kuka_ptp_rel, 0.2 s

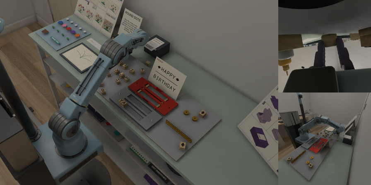R joints -5 52 17 68 -6 107 19, 579 246 26, -55 50 -67, -67 -74 0, 22. Torso joints 341. Camera -190 -774 1087, 46 49 -74, 73 -68 0

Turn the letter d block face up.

PTP_REL {A1 0.05, A2 0.10, A3 0.06, A4 -0.08, A5 -0.01, A6 0.20, A7 -0.06}
GRIP(33.7)
